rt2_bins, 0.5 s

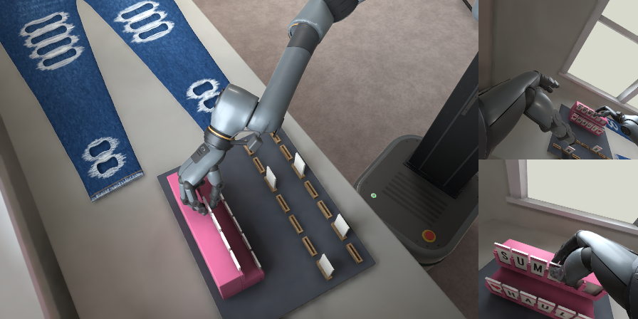R 766 -301 159, 24 38 -89, 93 -35 11, 5, tips 17 33 123, 24 55 125, 6 55 124, -13 42 57. L 528 152 398, 23 -85 -47, -96 -26 0, 96, tips 17 13 122, 29 -106 124, 6 -107 125, -18 -107 121. Camera 950 14 946, -34 -37 -86, -69 72 -4

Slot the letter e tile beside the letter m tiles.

0 102 133 152 128 128 126 196 128 125 129 129 136 128 128 136 129 128 127 136 128 128 128 128 128 128 0 128 128 128 128 128 128 128 128 128 128 128 128
